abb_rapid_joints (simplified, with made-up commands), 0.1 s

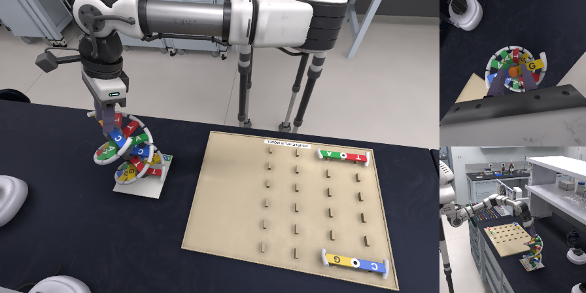R joints -7 108 84 86 88 76 -39, 736 -410 278, 31 -30 -90, -69 -72 0, 34. Torso joints 680. Base. Camera 1009 -79 668, -52 -14 -84, -17 98 -6
MoveAbsJ [-6.6,108.3,84.3,86.2,87.5,76.5,-38.8], v10, fine, tool0;
g_MoveTo 33.7;
Set_torso [680.4];
Set_base [0.0,0.0,0.0];

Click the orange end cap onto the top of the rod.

! wait
